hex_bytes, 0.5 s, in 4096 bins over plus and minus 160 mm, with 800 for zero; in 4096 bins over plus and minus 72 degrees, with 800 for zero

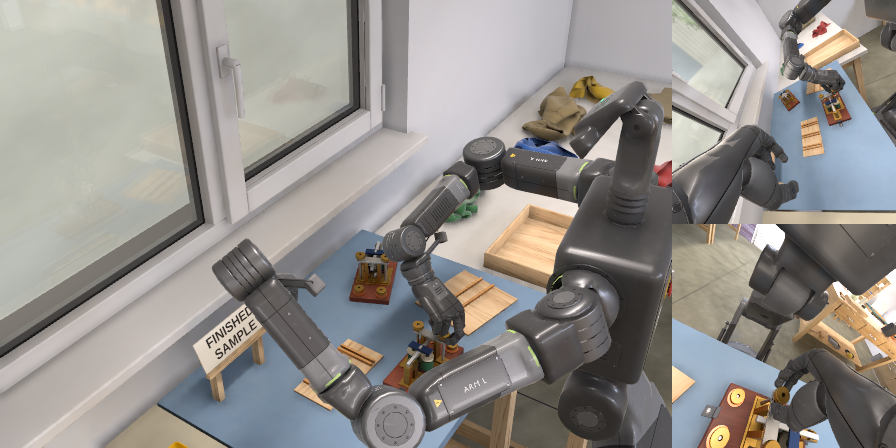R 196 1066 1200, 1 100 1, 70 0 -71, 21, tips 14 27 125, 24 62 126, 6 64 126, -10 43 56, -22 41 51. L -115 824 955, 0 100 1, -25 1 -97, 17, tips 15 -24 124, 15 -69 126, 7 -43 74, -10 -40 66, -21 -40 59. Base. Camera 1167, -2 54 84, 100 4 0

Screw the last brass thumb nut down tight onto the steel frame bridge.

8048048048007F8D8ECFF8008008008008008007FC7F17FB8008008008008008008088007FA800800800D2C800800800800800800800800800800800800800800800800800800
